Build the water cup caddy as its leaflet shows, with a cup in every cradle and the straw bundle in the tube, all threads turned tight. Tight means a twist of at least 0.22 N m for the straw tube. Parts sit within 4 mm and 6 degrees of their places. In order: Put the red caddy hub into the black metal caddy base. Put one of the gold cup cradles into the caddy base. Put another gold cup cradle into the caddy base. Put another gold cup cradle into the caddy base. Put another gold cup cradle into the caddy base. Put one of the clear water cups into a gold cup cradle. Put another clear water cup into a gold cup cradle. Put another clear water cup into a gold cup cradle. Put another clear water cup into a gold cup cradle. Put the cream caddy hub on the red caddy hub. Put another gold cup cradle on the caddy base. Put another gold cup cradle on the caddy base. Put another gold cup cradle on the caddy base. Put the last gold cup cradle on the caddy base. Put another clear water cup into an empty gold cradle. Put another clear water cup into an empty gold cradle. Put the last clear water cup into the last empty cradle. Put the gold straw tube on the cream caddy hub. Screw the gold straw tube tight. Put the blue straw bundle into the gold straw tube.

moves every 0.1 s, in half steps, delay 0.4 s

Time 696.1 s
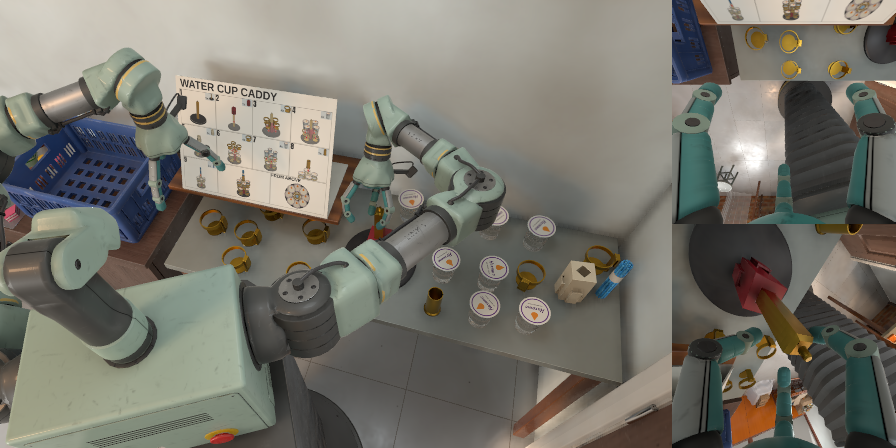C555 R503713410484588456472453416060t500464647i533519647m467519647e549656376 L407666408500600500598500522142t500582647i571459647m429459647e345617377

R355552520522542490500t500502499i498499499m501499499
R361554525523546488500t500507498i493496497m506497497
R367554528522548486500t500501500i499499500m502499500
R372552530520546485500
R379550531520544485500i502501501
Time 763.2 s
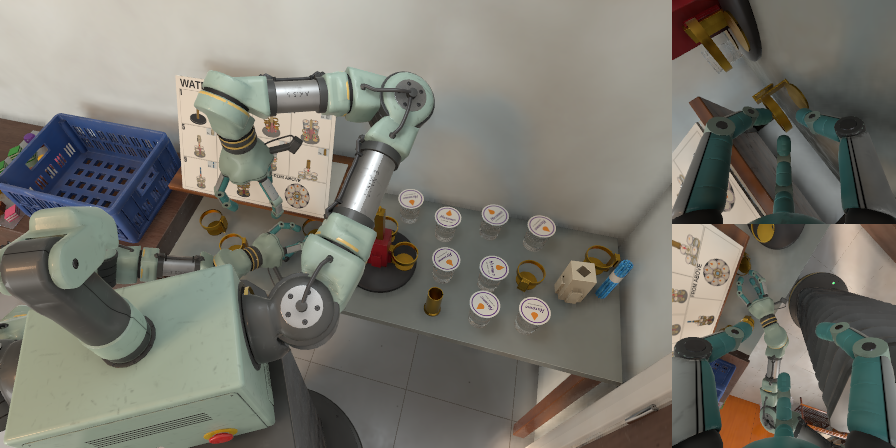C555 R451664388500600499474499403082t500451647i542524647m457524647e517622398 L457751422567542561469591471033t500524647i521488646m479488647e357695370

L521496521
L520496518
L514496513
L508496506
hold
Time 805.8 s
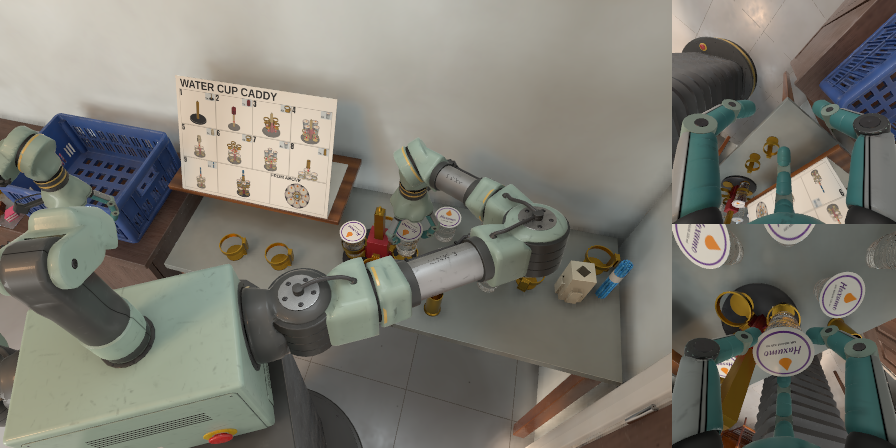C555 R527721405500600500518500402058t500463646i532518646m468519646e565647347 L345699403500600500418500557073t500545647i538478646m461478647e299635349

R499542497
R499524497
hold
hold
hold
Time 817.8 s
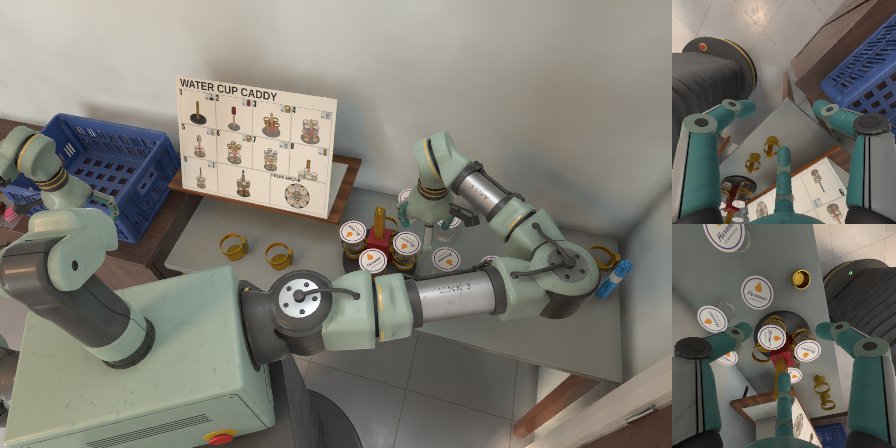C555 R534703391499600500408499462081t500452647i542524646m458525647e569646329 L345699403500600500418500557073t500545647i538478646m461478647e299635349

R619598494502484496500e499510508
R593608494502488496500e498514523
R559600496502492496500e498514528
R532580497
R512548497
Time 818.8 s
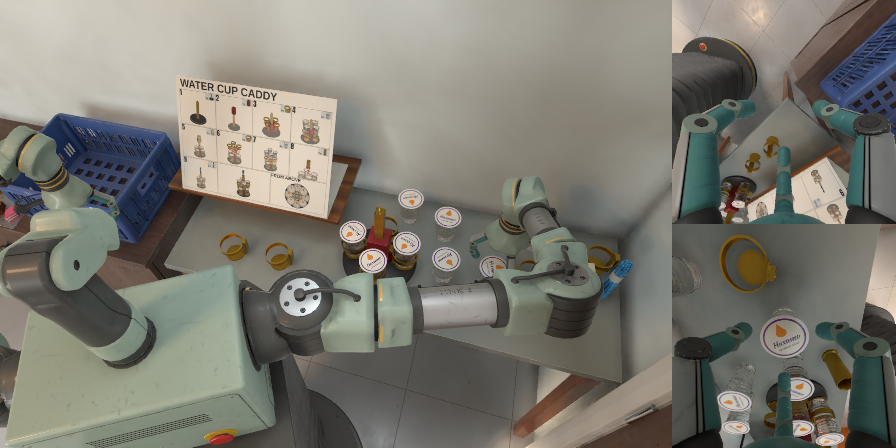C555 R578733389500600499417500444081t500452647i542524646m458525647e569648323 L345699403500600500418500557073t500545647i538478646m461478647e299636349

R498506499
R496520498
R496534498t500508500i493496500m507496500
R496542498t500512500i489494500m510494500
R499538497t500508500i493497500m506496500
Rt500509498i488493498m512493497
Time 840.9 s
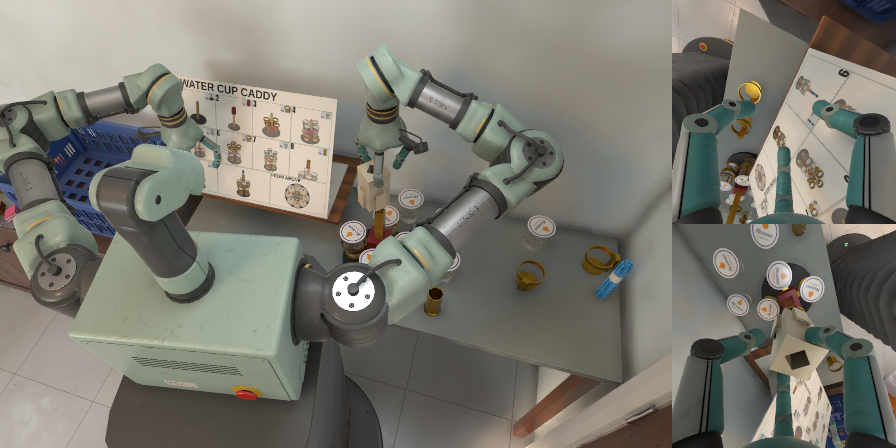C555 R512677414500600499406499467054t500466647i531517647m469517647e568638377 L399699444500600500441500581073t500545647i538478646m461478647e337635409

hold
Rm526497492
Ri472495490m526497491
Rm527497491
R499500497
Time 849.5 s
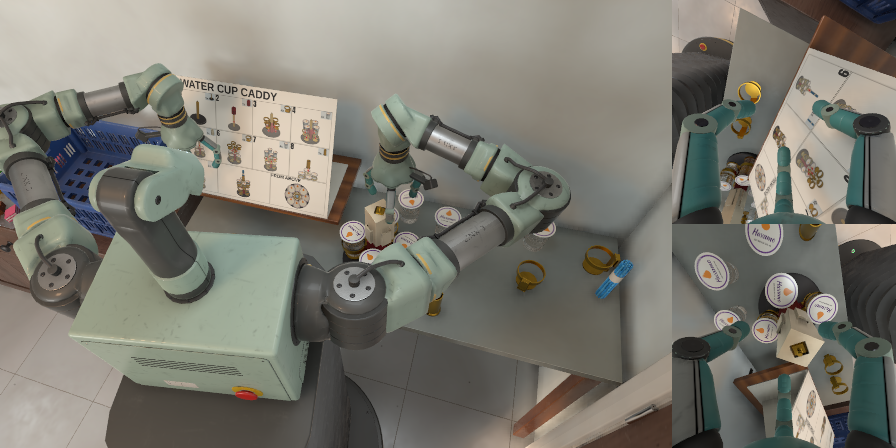C555 R518699412500600499407500464083t500451647i542525647m457525647e573652370 L398699444500600500441500581073t500545647i538478646m461478647e337635409

R661530485504522482500t500512500i490494500m511494500
R661532485505524480500t500506500i490494500m510494500
R661534485503526479500t500506500i495497500m505497500
R660536486503526479500t500501500
R658540486503524479500t500508497i492495496m508495496
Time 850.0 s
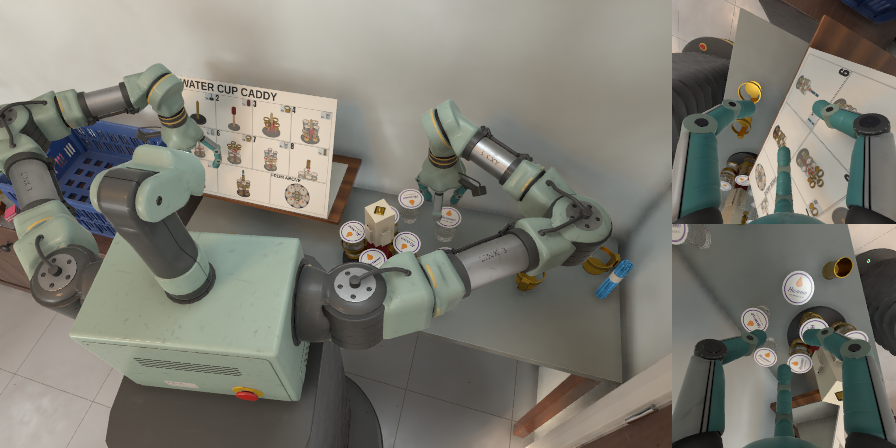C555 R548702409509600501403509477046t500471647i527516647m473516647e583650351 L399699444500600500441500581073t500545647i538478646m461478647e337635409

R657542487503524479500t500501499i499499499m501499499
R656546485502524481500t500507498i492495497m508495497
R655548487502524481500t500510496i488493494m512493494
R653554486500522480500t500512495i485491492m515491492
R651560487499522482500t500494502i506504503m494504503
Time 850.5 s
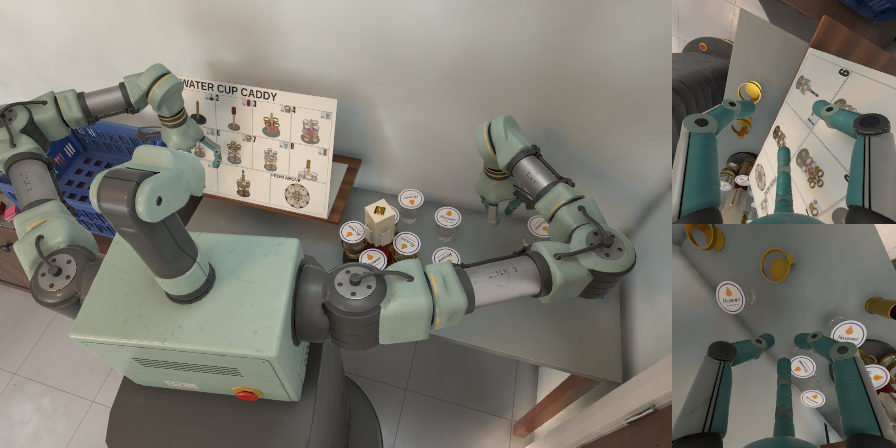C555 R581710407521598500402521494025t500480646i518510646m482511646e586650338 L399699444500600500441500581073t500545647i538478646m461478647e337635409

R645568489498520484500
R638578490500518485500
R622592492499516487500i505503502
R600602492499514487500t500499501m498501501
R566596495
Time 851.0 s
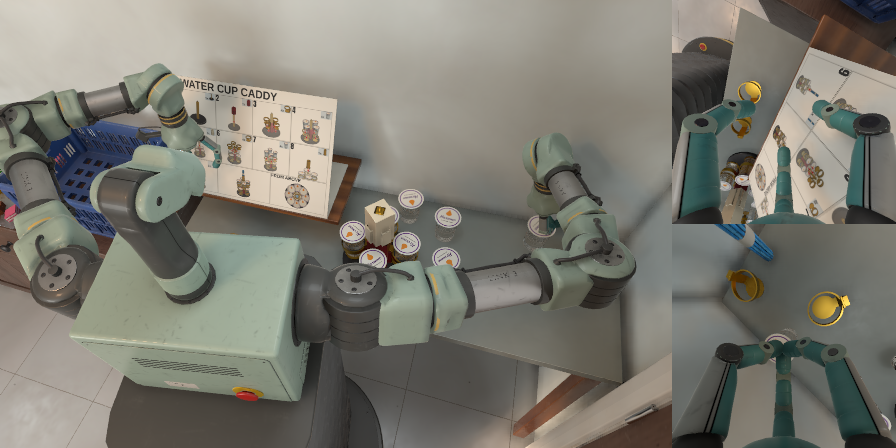C555 R610720404532595497406532509000t500491642i506503641m494503641e586653337 L399699444500600500441500581073t500545647i538478646m461478647e337635409

R535578496
R512550497
hold
hold
R496498500
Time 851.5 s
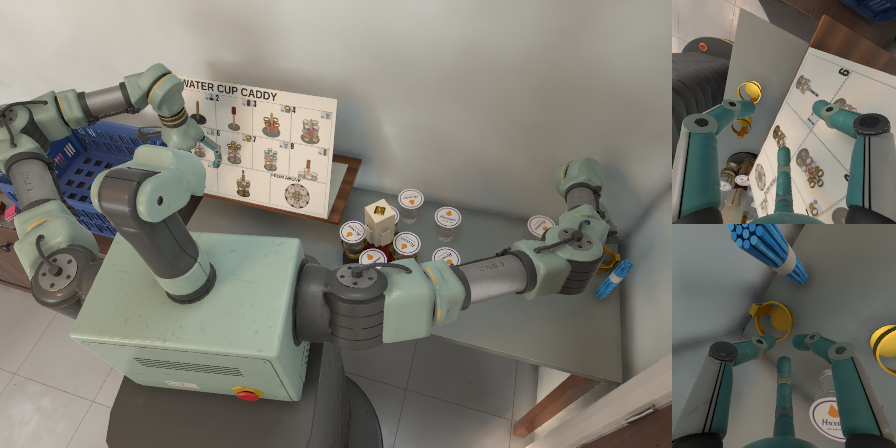C555 R638739402540591490411541520024t500480647i517510646m483510646e582664348 L399699444500600500441500581073t500545647i538478646m461478647e337635409

hold
hold
hold
hold
R496496500
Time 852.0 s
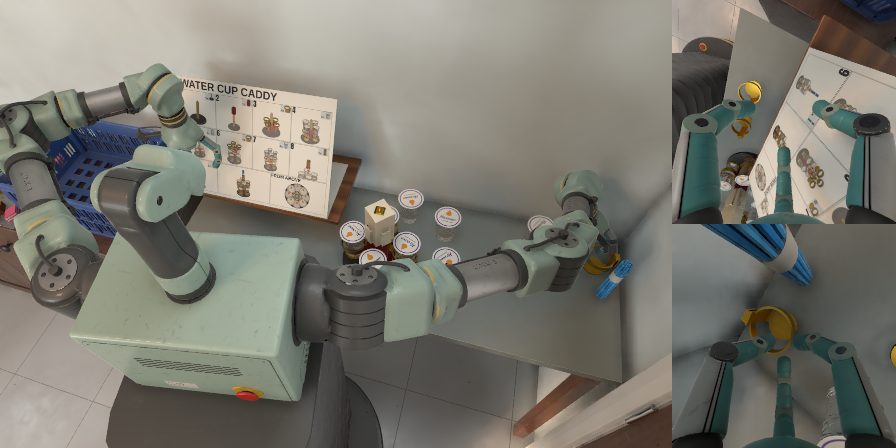C555 R640746402541591490412542520024t500480647i517510646m483510647e580668351 L399699444500600500441500581073t500545647i538478646m461478647e337635409

hold
hold
R496494498
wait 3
R497506497501502498500
R495518496t500505500i497498500m504498500
R495528496m504497500
R495528496t500505500i496498500m504497500
R497518497t500505500i496498500m505497500
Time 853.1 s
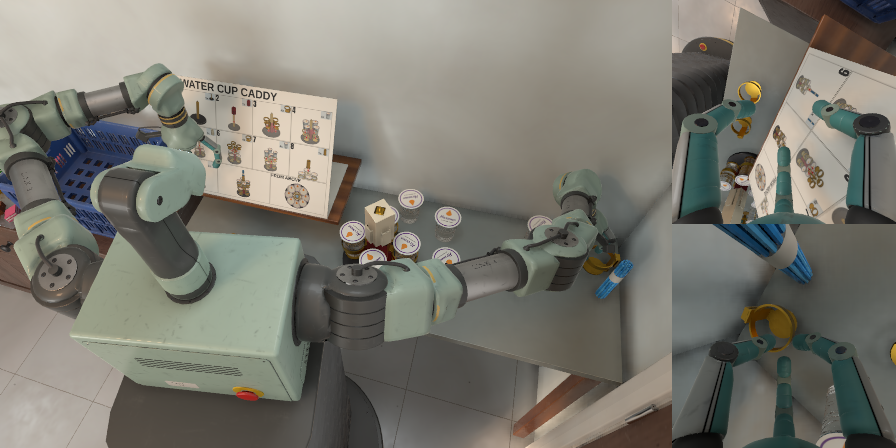C555 R639746402541591491412542520024t500480647i517510646m483510647e580668351 L399699444500600500441500581073t500545647i538478646m461478647e337635409

Rt500505500i496498500m505497500
Rt500505500i496498500m505497500
R497498497t500505500i496497500m505497500
Rt500500499i496497500m501500499
Ri496497500m500500499
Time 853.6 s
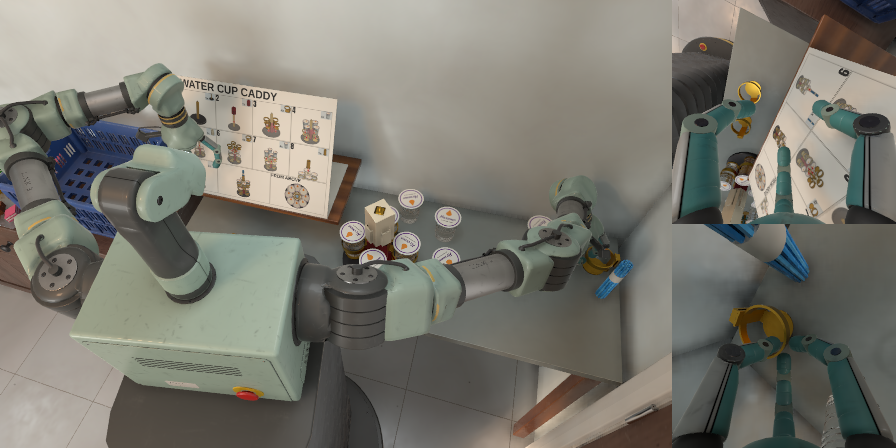C555 R639751402541590490412543521013t500486647i513508646m487507647e578671353 L399699444500600500441500581073t500545647i538478646m461478647e337635409

Rt500505498i498499499m504497498
Rt500511496i492495495m511493495
Rt500516493i487492490m517490490
Rt500516491i485490489m517489488
R496484498
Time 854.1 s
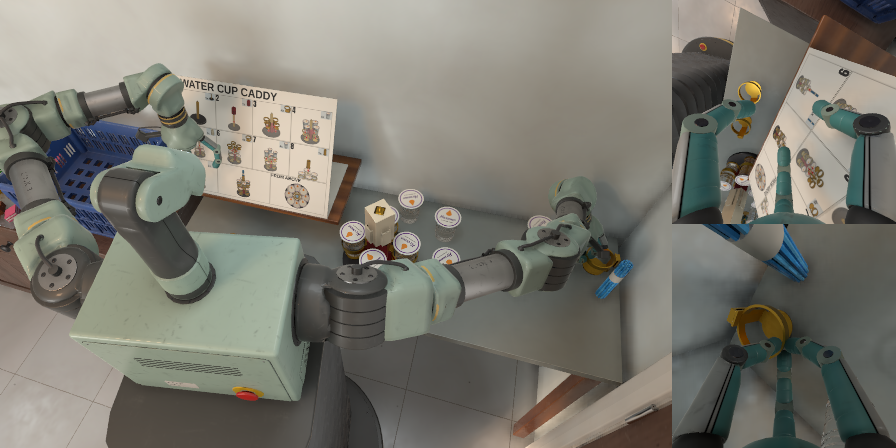C555 R639751402541591490412543521005t500489647i508505647m491506647e578671353 L399699444500600500441500581073t500545647i538478646m461478647e337635409

R496462498i490491492m511488491
R486430502i491490493
R470398508e525438478
R443380518500494500500
R416382526500482500500m510487491
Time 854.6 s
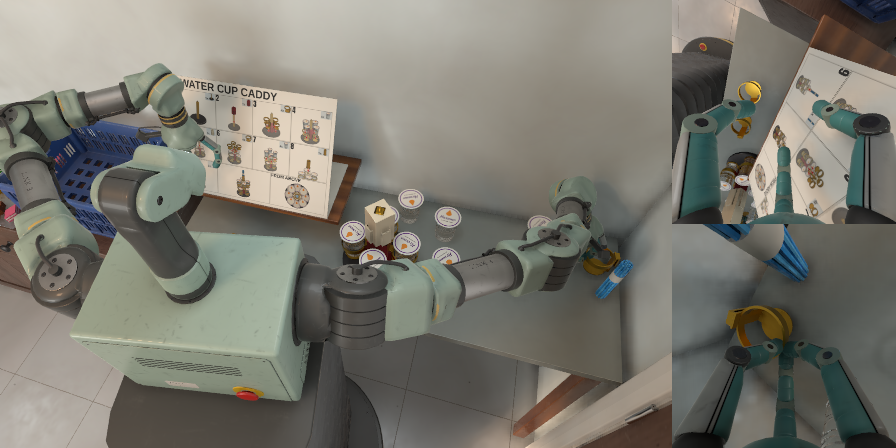C555 R639751402541591490412542521000t500492647i504504644m497505645e578671353 L399699444500600500441500581073t500545647i538478646m461478647e337635409

R396400530499464502500
R390420529498440504500i492490493
R393438528498422505500
R396452526499408506500i493490493m509486490
R400460523499400506500
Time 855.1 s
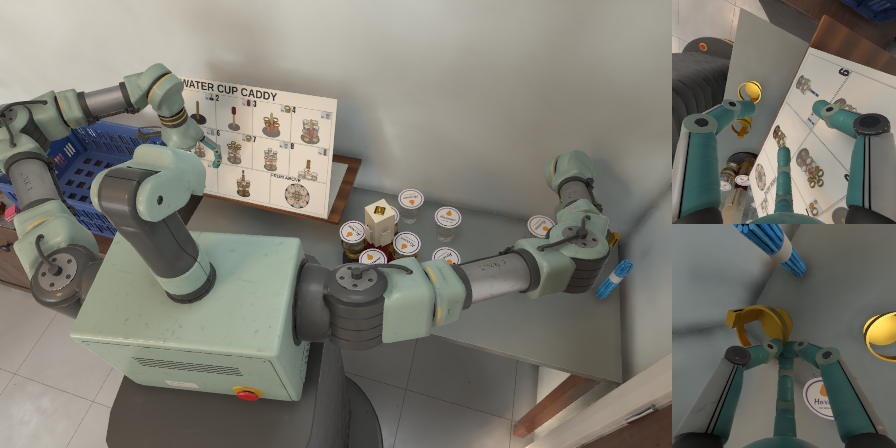C555 R630731406542591493411543516000t500492647i504504644m497504645e583659346 L399699444500600500441500581073t500545647i538478646m461478647e337635409

R403466520498394505500
R408468520498392505500t500516491i494490494m509486491
R411470517498390505500
R414472516496388505500
R417474513496386505500
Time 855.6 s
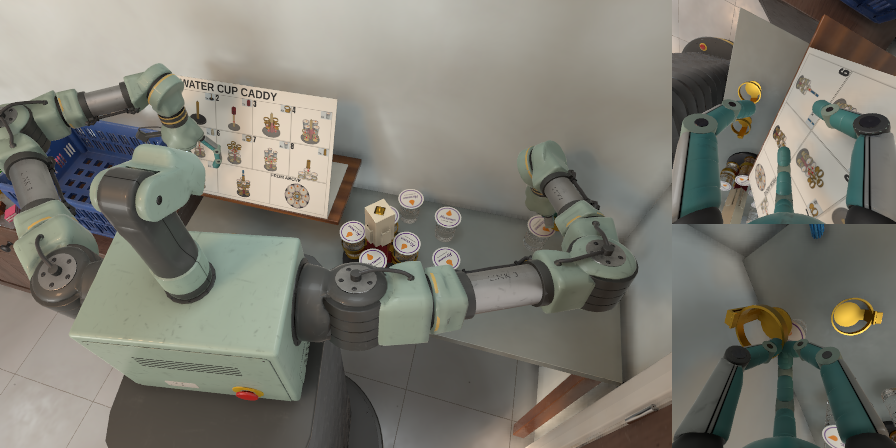C555 R609721412536592515415539465000t500491647i504503644m497504645e586652335 L399699444500600500441500581073t500545647i538478646m461478647e337635409

R419476514495386502500i495490495m508486491
R420476512495384502500
R420476512496384500500
R420478512496384500500i496490496m507485492
R419478514496384500500
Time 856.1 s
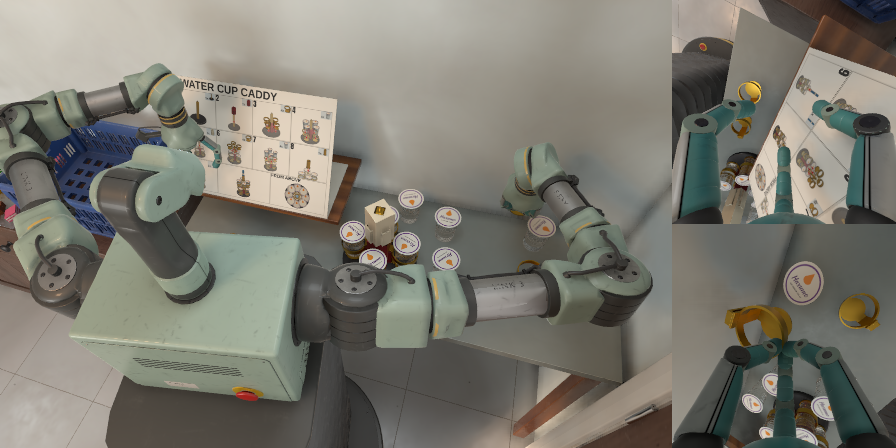C555 R591716417514594532464535414000t500491647i504503644m497503645e587650328 L399699444500600500441500581073t500545647i538478646m461478647e338635409

R419478514495384498500e492502556
R419478514496384498500e488500569
R417478513497384497500t500517490i497490496m507485492e485496577
R415478514497384497500e482492580
R410478514498386495500e477494586
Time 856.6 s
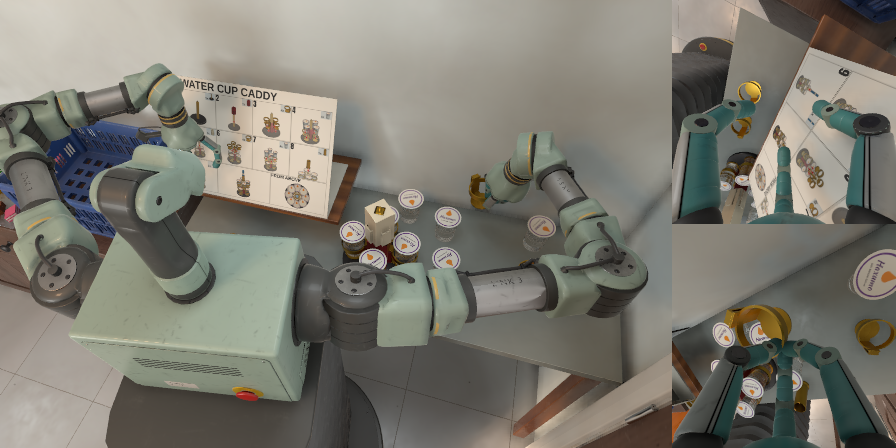C555 R576713419490595530530531410000t500491647i504503644m497503645e587650331 L399699444500600500441500581073t500545647i538478646m461478647e338635409

R408480514498388495500e472490591
R404480514499390493500
R403484511501392494500
R404488509501396494500
R414496501500412496500
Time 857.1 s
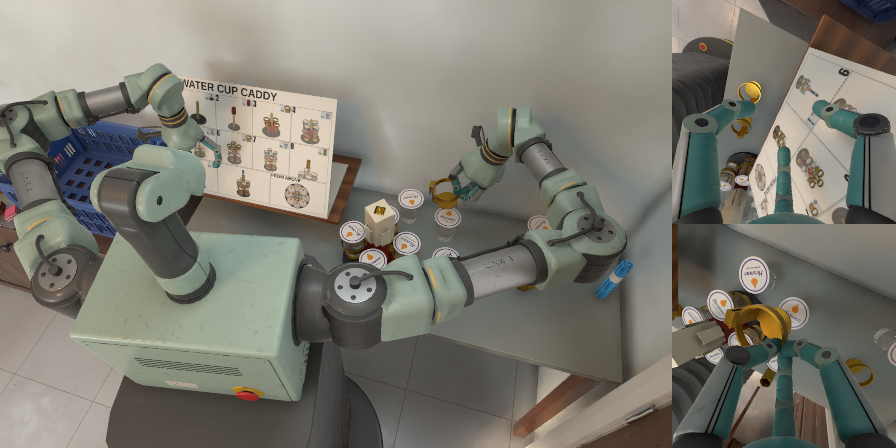C555 R558709423474596510590527466000t500491647i504503644m497503645e584649345 L399699444500600500441500581073t500545647i538478646m461478647e338635409

R432502496501434498500
R454506490500458500500
R475504491
hold
hold
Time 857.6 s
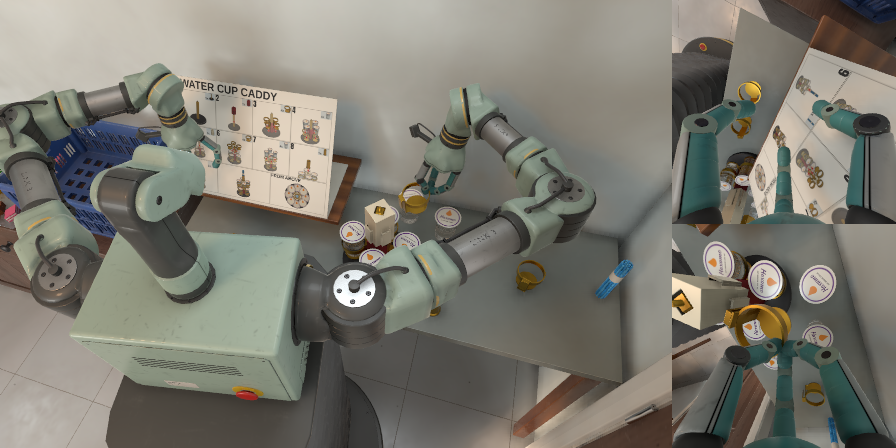C555 R539707424478597492592523533000t500491647i504503644m497503645e578646362 L399699444500600500441500581073t500545647i538478646m461478647e337635409

Rt500518489m506486492
hold
hold
hold
R499498497
hold
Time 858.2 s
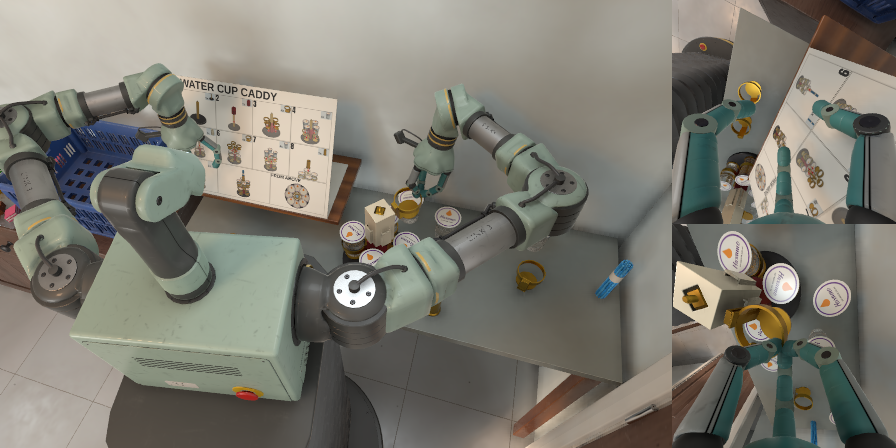C555 R535708423479597489586523545000t500491647i504503644m497503645e576646365 L399699444500600500441500581073t500545647i538478646m461478647e337635409

hold
R495502496490502507500
R494506493483504514500
R493514492480504515500
R494516495483504512500
R495512496490502508500
hold
R497500497
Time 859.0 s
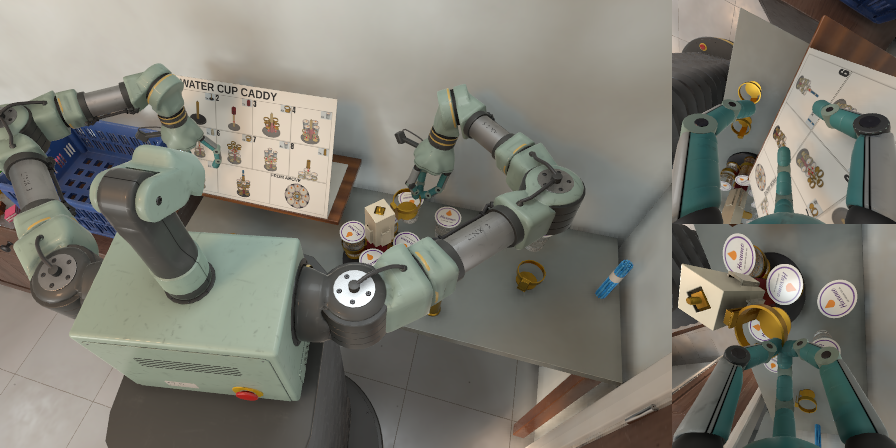C555 R535709423475596484586529542000t500491647i504503644m497503645e576647366 L399699444500600500441500581073t500545647i538478646m461478647e337635409

hold
hold
hold
R499500497t501519489m505486493
R499504497
R499508497
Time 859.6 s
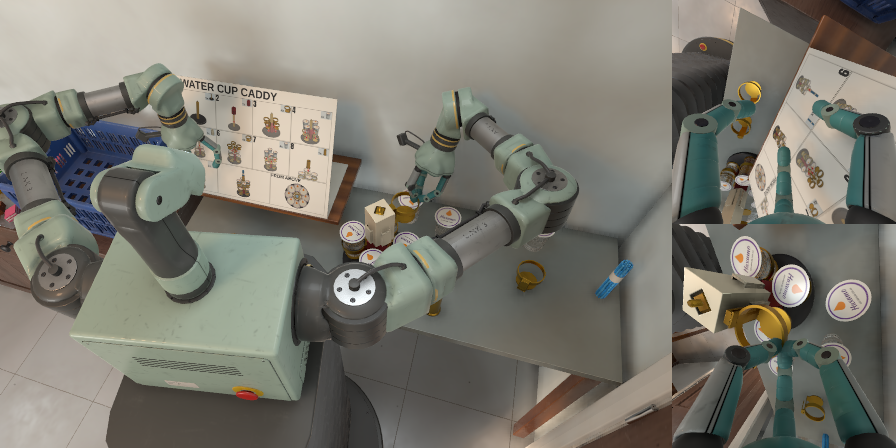C555 R534711422470593479585536539000t500491647i504503644m497503645e574649368 L399699444500600500441500581073t500545647i538478646m461478647e337635409

R499510497
R499512497
R499512497
R498512499
R498512499
R496514498
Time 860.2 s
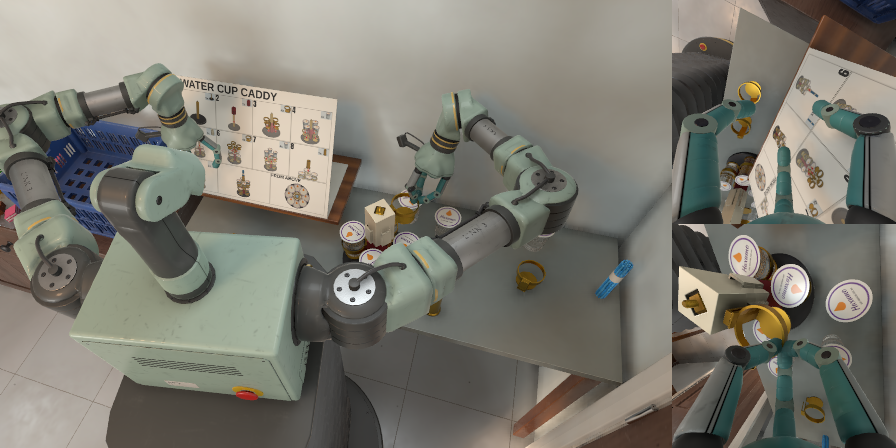C555 R534713422470593479584536540000t500491647i504503644m497503645e574649368 L399699444500600500441500581073t500545647i538478646m461478647e337635409

R499496497
hold
hold
hold
hold
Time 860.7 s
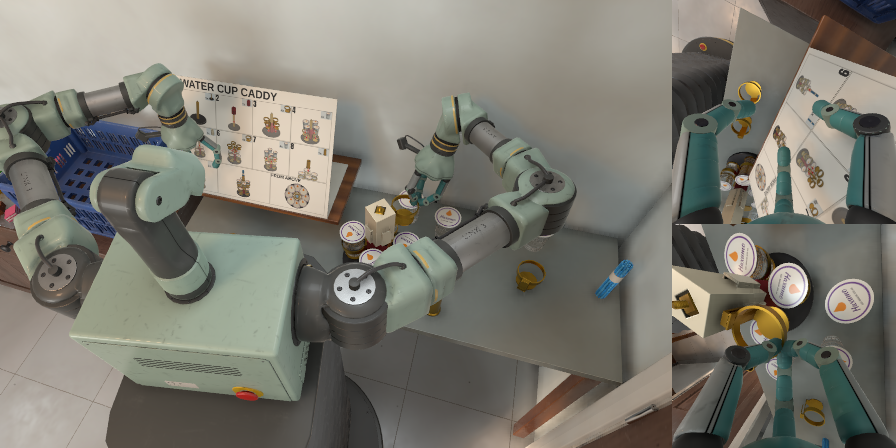C555 R534715423470593479585536539000t500491647i504502644m497503645e574651368 L399699444500600500441500581073t500545647i538478646m461478647e337635409

hold
R497498497
R497502497
R497508497
R497512497
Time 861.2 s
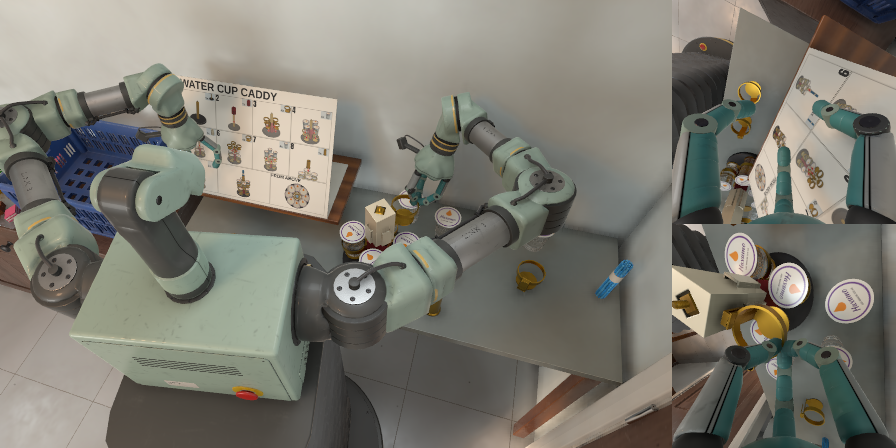C555 R534715423470593479584536539000t500491647i504502644m497503645e574650368 L399699444500600500441500581073t500545647i538478646m461478647e337635409

R497516497
R499496497
hold
hold
hold
hold
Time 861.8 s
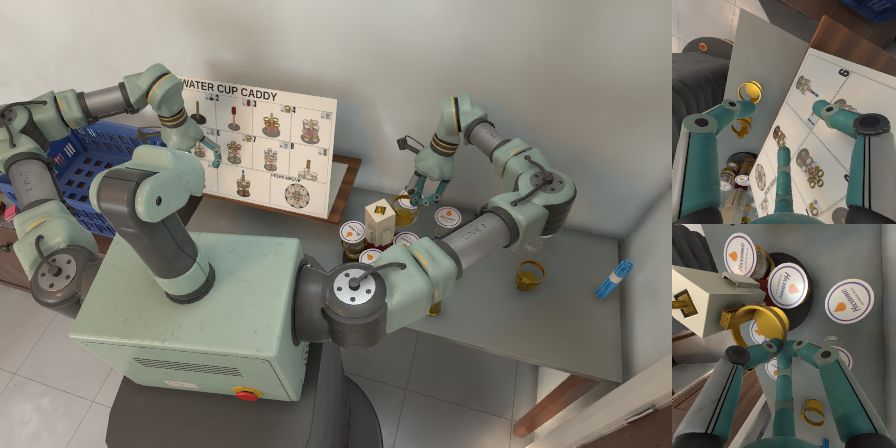C555 R534715423470593479584536539000t500491647i504502644m497502645e574651368 L399699444500600500441500581073t500545647i538478646m461478647e337635409

hold
R497488497
R499478497
R500470500
R502468501
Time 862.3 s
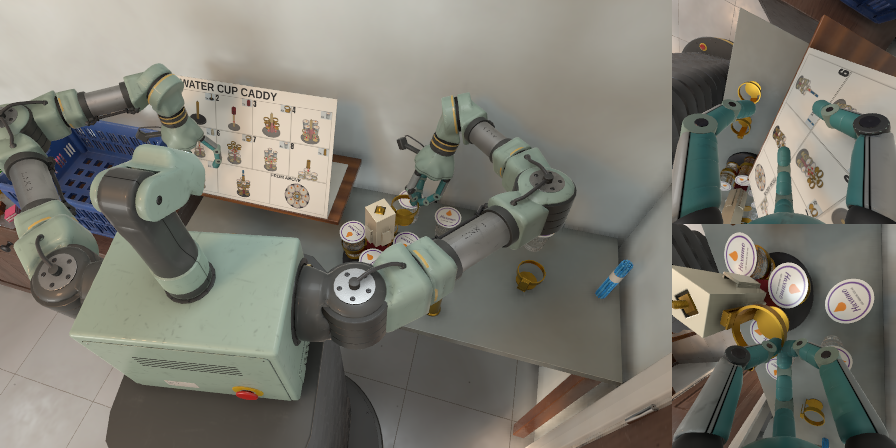C555 R534715423470593479584536539000t500491647i504502644m497502645e574650368 L399699444500600500441500581073t500545647i538478646m461478647e337635409

R501476498
hold
R499492497
hold
hold
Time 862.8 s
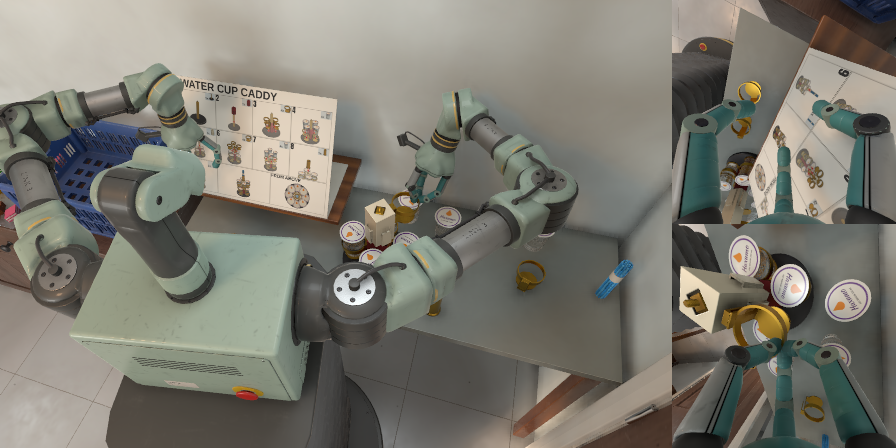C555 R534711423470593479585536539000t500491647i504502644m497502645e574649368 L399699444500600500441500581073t500545647i538478646m461478647e337635409

hold
R496498498501500498500
R493500497504500495500
R493502497
R495504498504500495500
R496506498
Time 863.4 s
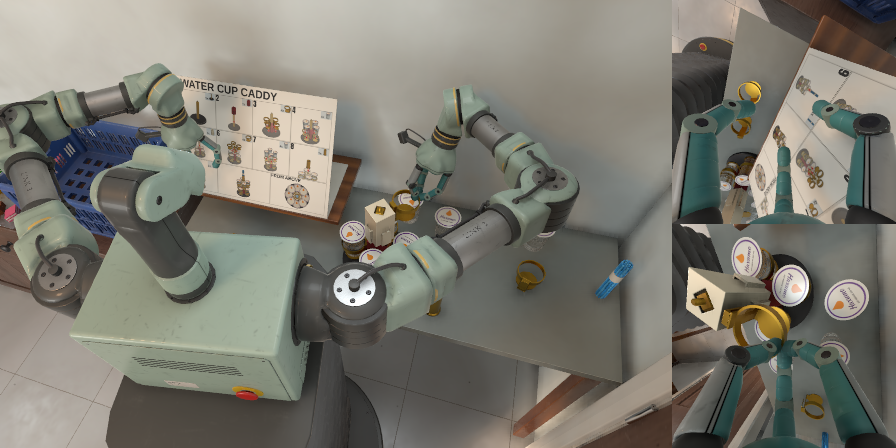C555 R534710423470593479585536539000t500491647i504502644m497502645e575648368 L399699444500600500441500581073t500545647i538478646m461478647e337635409

R497508497
R497510497
R499512497
R499514497
R499514497
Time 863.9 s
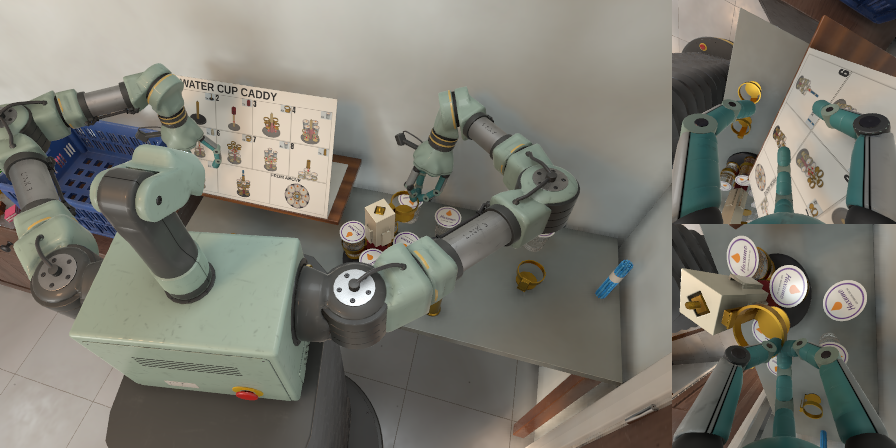C555 R534711423473594481585533540000t500491647i504502644m497502645e575648368 L399699444500600500441500581073t500545647i538478646m461478647e337635409

R499512497
R499512497
R499512497
R499512497
R499512497
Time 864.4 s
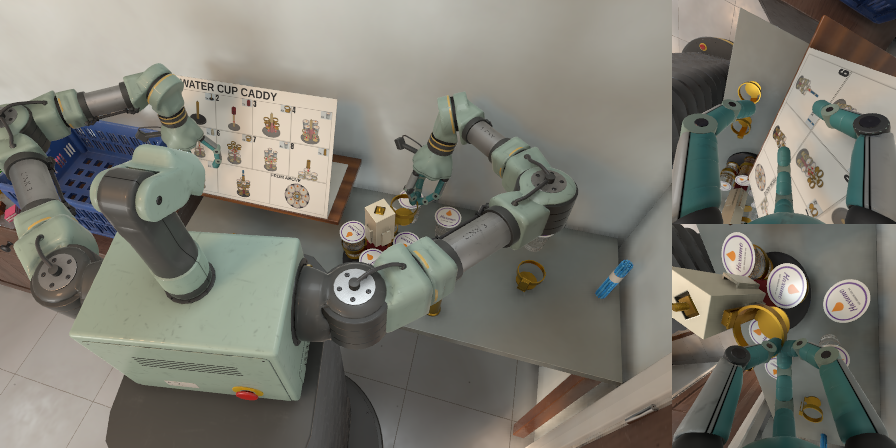C555 R534714423473594481585533540000t500491647i504502644m497502645e575650368 L399699444500600500441500581073t500545647i538478646m461478647e337635409

R499512497
R498512499
R498512499
R499512497
R499512497
